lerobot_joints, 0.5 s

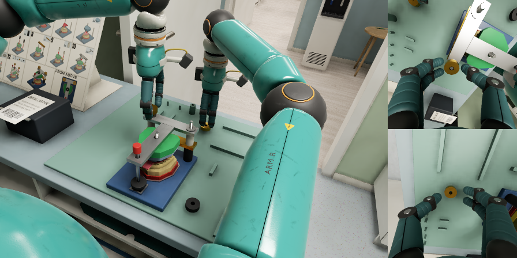R joints 129 34 -81 53 103 -98 -146, 615 -38 57, -3 -3 -100, -97 -25 4, 41, tips 0 -30 146, 12 29 147, -12 28 147. L joints 135 52 -72 97 -68 101 -82, 468 52 136, 3 1 -100, -93 -36 -3, 32, tips 0 25 145, 12 -24 146, -12 -24 146. Torso joints 372. Base. Camera 24 -224 467, 75 29 -60, 41 -91 8
{"right_j1.pos": 129.0, "right_j2.pos": 33.6, "right_j3.pos": -80.8, "right_j4.pos": 53.3, "right_j5.pos": 103.2, "right_j6.pos": -98.3, "right_j7.pos": -146.3, "right_grip.pos": 33, "right_thumb_x.pos": 0.0, "right_thumb_y.pos": -29.7, "right_thumb_z.pos": 145.6, "right_index_x.pos": 11.5, "right_index_y.pos": 28.6, "right_index_z.pos": 146.9, "right_middle_x.pos": -11.5, "right_middle_y.pos": 28.4, "right_middle_z.pos": 146.5, "left_j1.pos": 134.6, "left_j2.pos": 52.2, "left_j3.pos": -72.2, "left_j4.pos": 96.7, "left_j5.pos": -68.3, "left_j6.pos": 100.7, "left_j7.pos": -81.9, "left_grip.pos": 26, "left_thumb_x.pos": 0.0, "left_thumb_y.pos": 25.4, "left_thumb_z.pos": 145.3, "left_index_x.pos": 11.5, "left_index_y.pos": -24.2, "left_index_z.pos": 146.5, "left_middle_x.pos": -11.5, "left_middle_y.pos": -24.0, "left_middle_z.pos": 146.2, "t1.pos": 371.8, "forward.pos": 0.0, "left.pos": 0.0, "turn_left.pos": 0.0}

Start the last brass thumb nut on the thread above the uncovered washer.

{"right_j1.pos": 128.9, "right_j2.pos": 33.6, "right_j3.pos": -80.8, "right_j4.pos": 53.5, "right_j5.pos": 103.2, "right_j6.pos": -98.2, "right_j7.pos": -146.2, "right_grip.pos": 33, "right_thumb_x.pos": 0.0, "right_thumb_y.pos": -29.5, "right_thumb_z.pos": 145.5, "right_index_x.pos": 11.5, "right_index_y.pos": 29.1, "right_index_z.pos": 146.8, "right_middle_x.pos": -11.5, "right_middle_y.pos": 28.3, "right_middle_z.pos": 146.4, "left_j1.pos": 140.6, "left_j2.pos": 52.2, "left_j3.pos": -81.1, "left_j4.pos": 94.8, "left_j5.pos": -63.4, "left_j6.pos": 96.9, "left_j7.pos": -24.6, "left_grip.pos": 26, "left_thumb_x.pos": 0.0, "left_thumb_y.pos": 25.0, "left_thumb_z.pos": 146.0, "left_index_x.pos": 11.5, "left_index_y.pos": -24.4, "left_index_z.pos": 146.4, "left_middle_x.pos": -11.5, "left_middle_y.pos": -24.3, "left_middle_z.pos": 146.2, "t1.pos": 372.0, "forward.pos": -0.1, "left.pos": 0.0, "turn_left.pos": 0.0}
